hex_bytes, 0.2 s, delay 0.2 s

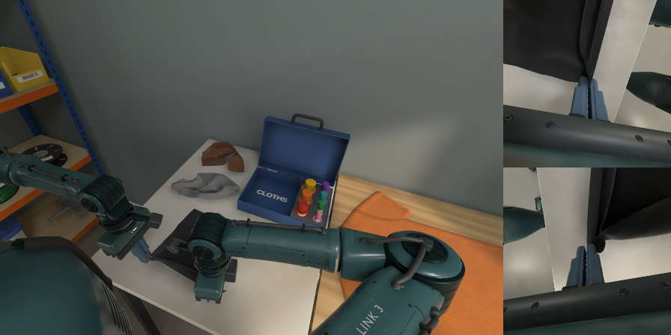R -51 561 244, 1 100 2, 11 -2 99, 2. L -236 566 322, 19 98 -7, -37 1 -93, 2. Base. Camera 605, 3 64 77, 100 -5 0

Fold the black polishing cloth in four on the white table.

800800800800800800F83800800800800800800F82800800800
